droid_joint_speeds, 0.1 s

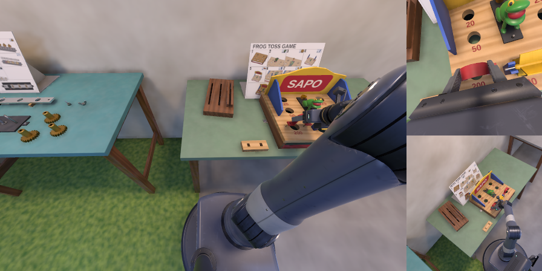R joints 51 17 96 40 50 -74, 434 -287 124, 62 2 -79, 2 -100 0, 61. Torso joints 304. Base. Head 0 53. Camera 14 153 561, 60 0 -80, 0 -100 0

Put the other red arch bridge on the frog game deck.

[-0.15, 0.01, 0.11, -0.03, -0.29, 0.10, 0.54, 0.000, 0.000, 0.000, 0.00, 0.00, 0.00]
